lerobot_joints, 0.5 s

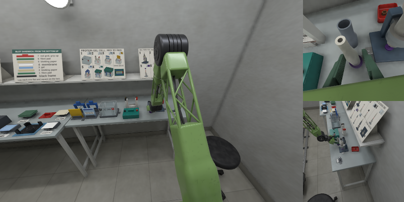R joints -7 37 124 0 -30 0, 887 103 835, 76 9 -64, 13 -99 0, 46. Torso joints 503. Base. Camera 30 185 1447, 85 -9 -52, -11 -99 0
{"j1.pos": -7.1, "j2.pos": 36.8, "j3.pos": 123.6, "j4.pos": 0.0, "j5.pos": -30.5, "j6.pos": -0.2, "grip.pos": 45, "t1.pos": 502.8, "forward.pos": 0.0, "left.pos": 0.0, "turn_left.pos": 0.0}

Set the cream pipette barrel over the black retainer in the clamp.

{"j1.pos": -7.0, "j2.pos": 36.8, "j3.pos": 123.7, "j4.pos": -0.7, "j5.pos": -30.7, "j6.pos": 0.7, "grip.pos": 16, "t1.pos": 502.7, "forward.pos": -0.1, "left.pos": 0.0, "turn_left.pos": 0.0}
